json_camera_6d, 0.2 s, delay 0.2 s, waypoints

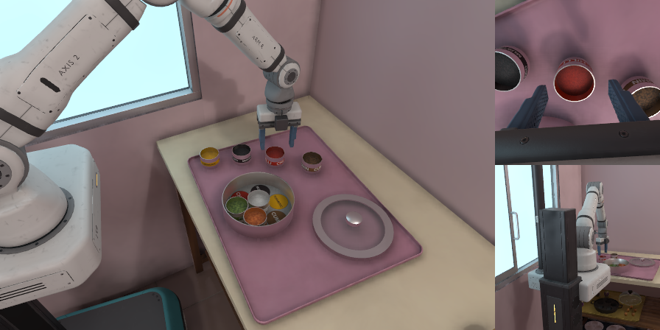R 84 -61 951, 1 73 68, 99 -9 8, 72. Base. Camera 680, -2 -73 -68
{"arm": {"position": [0.084, -0.061, 0.951], "rotation": [-0.123, -0.672, 0.730, 0.992, -0.093, 0.081], "gripper": 0.072}, "base": [0.000, 0.000, 0.000]}

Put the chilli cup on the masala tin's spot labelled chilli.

{"arm": {"position": [0.080, -0.040, 0.967], "rotation": [-0.120, -0.672, 0.730, 0.993, -0.090, 0.081], "gripper": 0.072}, "base": [0.000, 0.000, 0.000]}
